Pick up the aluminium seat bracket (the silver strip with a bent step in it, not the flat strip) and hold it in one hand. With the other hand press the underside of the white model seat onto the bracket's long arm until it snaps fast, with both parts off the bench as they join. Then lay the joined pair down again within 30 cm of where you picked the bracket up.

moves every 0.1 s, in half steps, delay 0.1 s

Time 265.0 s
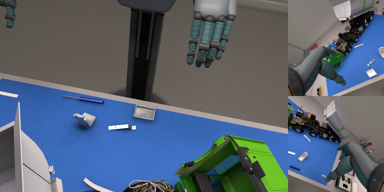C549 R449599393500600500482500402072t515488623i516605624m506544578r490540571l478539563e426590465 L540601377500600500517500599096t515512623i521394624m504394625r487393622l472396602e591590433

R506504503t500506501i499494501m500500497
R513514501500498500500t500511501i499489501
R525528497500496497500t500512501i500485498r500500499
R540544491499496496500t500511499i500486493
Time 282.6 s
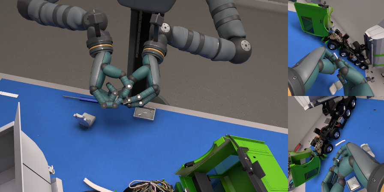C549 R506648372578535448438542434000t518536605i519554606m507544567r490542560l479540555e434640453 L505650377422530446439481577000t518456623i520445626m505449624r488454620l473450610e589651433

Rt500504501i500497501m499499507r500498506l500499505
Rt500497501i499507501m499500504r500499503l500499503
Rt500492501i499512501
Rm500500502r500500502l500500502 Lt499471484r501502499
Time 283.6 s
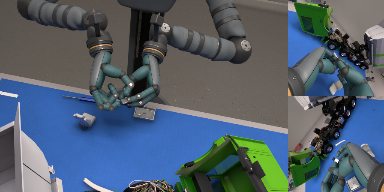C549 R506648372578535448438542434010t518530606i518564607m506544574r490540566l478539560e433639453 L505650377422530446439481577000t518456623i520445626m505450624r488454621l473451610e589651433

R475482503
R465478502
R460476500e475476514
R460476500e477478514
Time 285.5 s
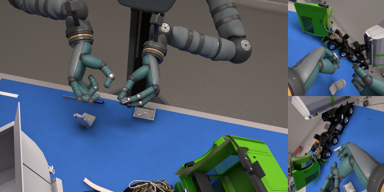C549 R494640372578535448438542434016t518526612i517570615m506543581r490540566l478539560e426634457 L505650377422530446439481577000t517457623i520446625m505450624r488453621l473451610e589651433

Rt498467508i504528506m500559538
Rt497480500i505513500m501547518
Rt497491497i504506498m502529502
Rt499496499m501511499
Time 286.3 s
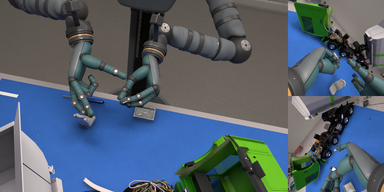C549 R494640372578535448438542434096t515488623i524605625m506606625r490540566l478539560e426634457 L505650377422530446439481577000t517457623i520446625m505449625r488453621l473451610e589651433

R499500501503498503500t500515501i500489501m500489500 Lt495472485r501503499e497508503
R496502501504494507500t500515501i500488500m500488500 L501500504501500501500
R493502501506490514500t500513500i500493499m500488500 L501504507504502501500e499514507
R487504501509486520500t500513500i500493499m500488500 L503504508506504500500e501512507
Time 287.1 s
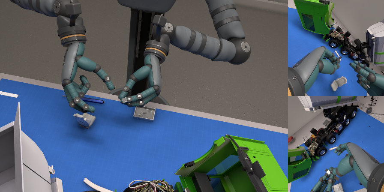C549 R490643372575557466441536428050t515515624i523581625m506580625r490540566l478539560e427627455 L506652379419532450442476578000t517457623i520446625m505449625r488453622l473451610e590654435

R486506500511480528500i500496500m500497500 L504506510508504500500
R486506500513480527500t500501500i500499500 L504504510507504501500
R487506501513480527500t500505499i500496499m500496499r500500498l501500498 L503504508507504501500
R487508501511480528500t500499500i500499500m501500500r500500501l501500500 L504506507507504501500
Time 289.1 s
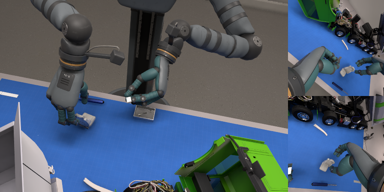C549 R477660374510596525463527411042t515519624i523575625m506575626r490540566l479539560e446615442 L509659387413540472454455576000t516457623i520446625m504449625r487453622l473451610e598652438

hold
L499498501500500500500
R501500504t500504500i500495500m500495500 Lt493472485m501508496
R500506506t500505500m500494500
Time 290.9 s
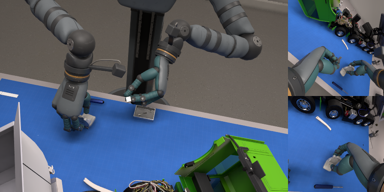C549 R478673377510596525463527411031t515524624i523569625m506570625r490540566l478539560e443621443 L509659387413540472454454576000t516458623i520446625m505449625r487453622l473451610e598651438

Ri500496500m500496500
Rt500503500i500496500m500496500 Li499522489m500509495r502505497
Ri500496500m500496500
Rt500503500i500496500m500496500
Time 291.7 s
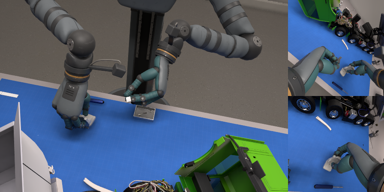C549 R478673377510596525463527411012t515532624i524559625m506559625r490540566l478539560e443621443 L509659387413540472454454576000t516458623i520446625m505450625r488453621l473451610e598651438

Rt500503500i500495500m500496500
Rt500503500i500495500m500495500
Rt500503500i500495500m500495500
Rt500503499i500497499m500498499
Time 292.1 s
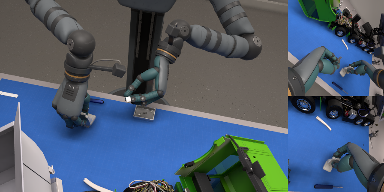C549 R478673377510596525463527411005t515534624i524554626m506555625r490540566l478539560e443621443 L509659387413540472454454576000t516458623i520446625m505450625r488453621l473451610e598651438

Rt502523491i497489495m499491494r500500498l501500498
Rt505540478i495482490m498483489r500500497
Rt508546470i494477487m498479486r500500497l501500497
Rt508544471r500500497
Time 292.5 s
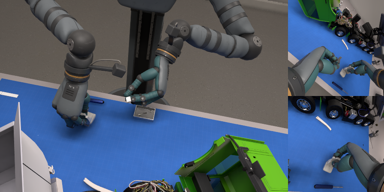C549 R478673377510596525463527411001t515537623i523552625m506553624r490540564l479539558e443621443 L509659387413540472454454576000t516458623i520446625m505450625r488453621l473451610e598651438

Rt508544471i494476486m497478485r500500497l501500497
Ri494475486r500500497
Rt507543472r500500497l500500498
Rr500501497l500500498
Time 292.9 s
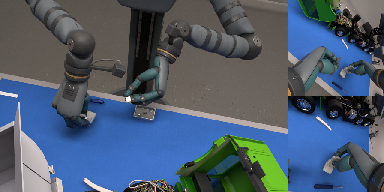C549 R478673377510596525463527411000t515538623i523552625m507553624r490540561l479539555e443621443 L509659387413540472454454576000t516458623i520446625m505450625r488453621l473451610e598651438

hold
R500494503r500501498l500501498
R500490503
R500480503
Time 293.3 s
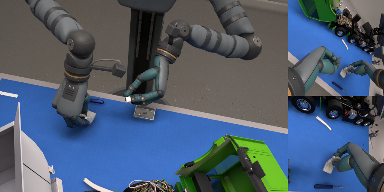C549 R478672377510596525463527411000t515538623i523552625m507553624r490541558l479540553e443621443 L509659387413540472454454576000t516458623i520446625m505450625r488453621l473451610e598651438

R500470503r500501499l500501499
R500466503
R500466503
R500474503r499501499l500501499
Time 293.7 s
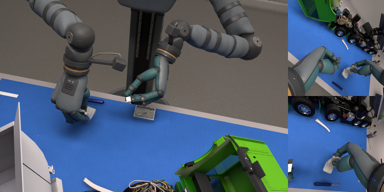C549 R478666377510596525463527411000t515538623i523552625m507553624r490542557l478541552e443618443 L509659387413540472454454576000t516458623i520446625m505450625r488453621l473451610e598651438

R500482503
R499490504
hold
hold
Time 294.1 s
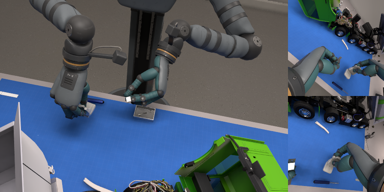C549 R478663377510596525463527411000t515538623i523552625m507553624r490542556l478542551e443616443 L509659387413540472454454576000t516458623i520446625m505450625r488453621l473451610e598651438

hold
hold
Lt494472485
R499500501
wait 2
R500496508497498500500
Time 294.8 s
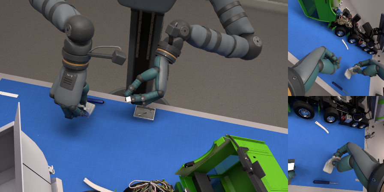C549 R478663377510596525463527411000t515538623i523552625m507553624r490542556l478542551e443616443 L509659387413540472454454576000t516458623i520446625m505450625r488453621l473451610e598651438

R501492513493494499500 L497500503
R500486517486490497500 L493500501
R500482523482488496500 L489500500
R503478528476486493500 L487498501
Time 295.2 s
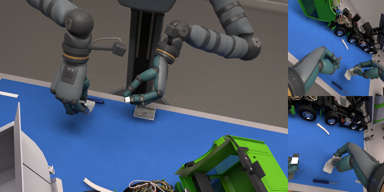C549 R478660379510598516470518407000t515538623i523552625m507553624r490542556l478542551e437617447 L507659386413540472454454576000t516458623i520446625m505450625r488453621l473451610e597652437

R503474531473482493500 L486498500501500499500
R503474534472482494500 L486500500e486494489
R503474534472482494500 L486500500
R504474533473482493500 L487498499501500501500
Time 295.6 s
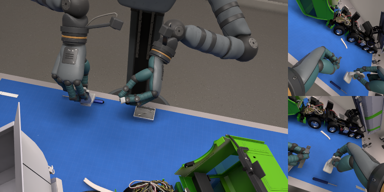C549 R479655385514599499481501402000t515538623i523552625m507553624r490542556l478542551e428617454 L505659386413541472454454576000t516458623i520446625m505450625r488453621l473451610e595652436

R503474531473480493500 L486500500
R504474533472480494500 L487500499
R503476534472482494500 L486498500
R504476533472482492500 L487498501
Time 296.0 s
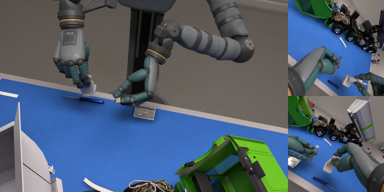C549 R480649391520595478497478403000t515538623i523552625m507553624r490542556l478542551e417620466 L501659385413541473454453575000t516458623i520446625m505450625r488453621l473451610e591652434

R503476531473482493500 L489500500501500499500
R506478528475482494500 L487500499t495472486
R511484523477484494500 L487498499
R518494513482488496500 L487498499501502501500
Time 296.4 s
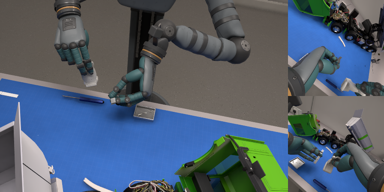C549 R481645396528589464507461408000t515538623i523552625m507553624r490542556l478542551e412622475 L498659385413541473454452575000t516458623i520447625m505450625r488453621l473451610e588652433

R524502504487492499500 L487500499
R528510497493496499500 L489500500
R528516491 L489500500
R521516487 L489498500
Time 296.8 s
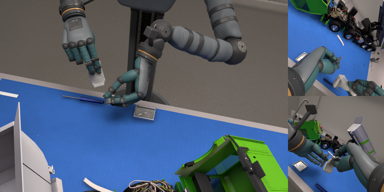C549 R486646396531585458511453412000t515538623i523552625m507553624r490542556l478542551e412625476 L495659384413541474455452575000t516458624i520446625m505450625r488453621l473451610e585652432

R513514490 L492498500
R507510496 L493498501501500501500
R504506499
R503502500
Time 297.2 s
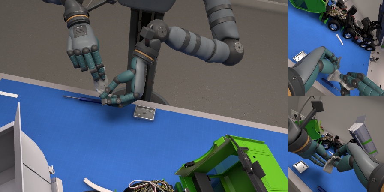C549 R488648394531585459510454412000t515538623i523552625m507553624r490542556l478542551e414627472 L493659384412541474455451575000t516458624i520446625m505450625r488453621l473451610e583652431

Rt508543472m497477485r500501500 L501500501
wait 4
R503498500
R504498501 L504500501
hold
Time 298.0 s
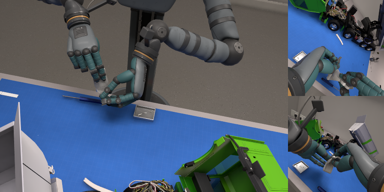C549 R488649393531585459510454412000t515538623i523552625m507553624r490543556l478542551e414627472 L493659384412541474455451575000t516458624i520446625m505450625r488453621l473451610e583652431

L503498503
hold
hold
R501500501499498499500
R501504501497498497500
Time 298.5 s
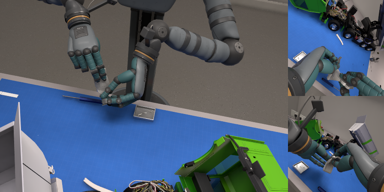C549 R489649393531585459510454412000t515538623i523552625m507553624r490543556l478542551e414627471 L493659384412541474455451575000t516458624i520446625m505450625r488453621l473451610e583652431

R500506500494498497500 Lt496472485i499521490
R503506500494496497500
R504506499494498497500
R503506497
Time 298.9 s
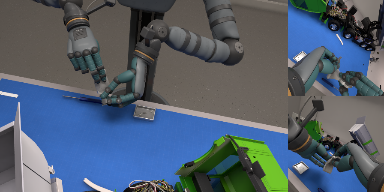C549 R489650393534583456512450414000t515538623i523552625m507553624r490543556l478542551e414630473 L493659384412541474455451575000t516458623i520446625m505450625r488453621l473451610e583652431

R506506497
R506508497500498500500t508543473i493474485
R506512497 L500498503500500500500
R507514496 Lt497468482i498524488m500511494
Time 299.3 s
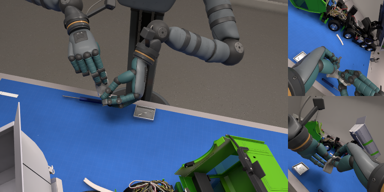C549 R490651392535582456512449415000t515538623i524552625m507553624r490543556l478542551e414631473 L494659384413541474455451574000t516457623i520446626m505449625r488452622l473451610e583653431

R507514496 Lt499465478i498527485m500513492r501506496
R507516496 Lt500461475i497528484m500515491r501508495
R507518496 Li497528485m499516490r501509495
R506520494 Li497528484m502513492
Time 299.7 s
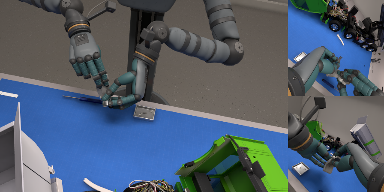C549 R490652391535582455512449415000t516538623i524552625m507553624r490543556l478542551e415632472 L494660383413542473454451574000t516456623i521446626m503448625r487450622l473451610e583653432

R506522494 Lm502512493
R507524493
R507522493t507544471i493476487m498478486 Lt507460471m504515492r503509496
R506522494
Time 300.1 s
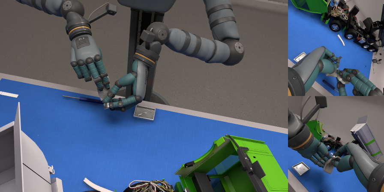C549 R491654390535582455512448415000t516538623i524552625m507553624r490543556l478542551e416633471 L495661383414543473453451574000t515454622i521444626m501446626r486448623l473451610e584653432

R504522496
hold
hold
hold
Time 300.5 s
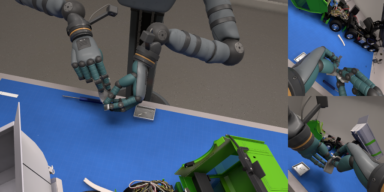C549 R492654390535582455512448415000t515538623i524552625m506553624r490543556l478542551e416633471 L495661383414543473453451574000t517452621i522442627m507444627r487446624l473451610e583653432

R501514499
R499508501
R494500506
R493494510
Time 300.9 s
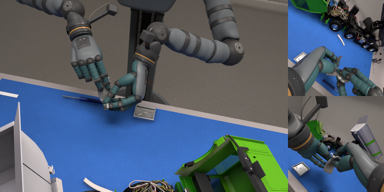C549 R491653391535582455512449415000t515538623i524553625m506553624r490543556l478542551e415632471 L494660383413542474454451574000t518452621i522443627m507445627r488447624l473451610e583653432

R494490511
R496488510 Lr501508496
R496488507
R499492507
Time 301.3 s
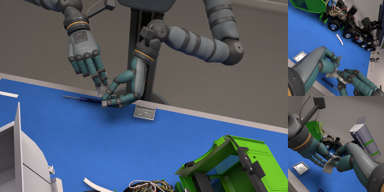C549 R489651392535583456512449415000t515538623i524553626m506553625r490543556l478542551e414630473 L493659384413541474455451575000t519452621i522442627m507447626r488451622l473451610e583652431

Lt501468479i497529486m498513493r500503498
Lt499474484i498525488m498510494r500501499
R501498501
hold
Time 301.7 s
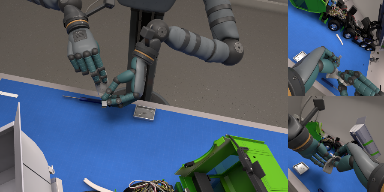C549 R489650393535583456512449415000t515538623i524553626m506553625r490543556l478542551e414630473 L493659384413541474455451575000t519452621i520442627m504448626r488451621l473451610e583652431

hold
R501496504
R500494506 Li499526488r500500501
R501492504500504503500t507543472i493475486m498477485
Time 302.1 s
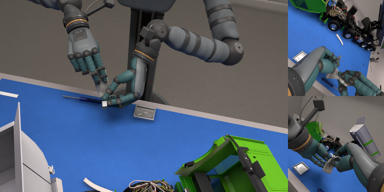C549 R489650393535583456512449415000t515538623i524553626m506553625r490543556l478542551e414630473 L493659384413541474455451574000t519452621i520442627m504447626r488451622l473451610e583652431

R506492503501506507500
R510490501503508511500 Lt499474484r500503499
R514492500503512514500
R513494499503512511500
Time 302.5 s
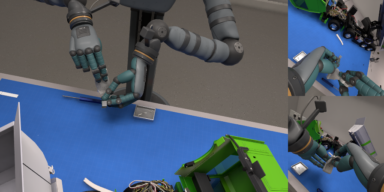C549 R490648393526586455510452413000t515538623i524553626m507553625r490543556l478542551e416628468 L493659384413541474455451574000t519452621i521442627m504447626r487451622l473451610e583652431

R510496499501508510500
hold
Lt498474484r500501499
hold
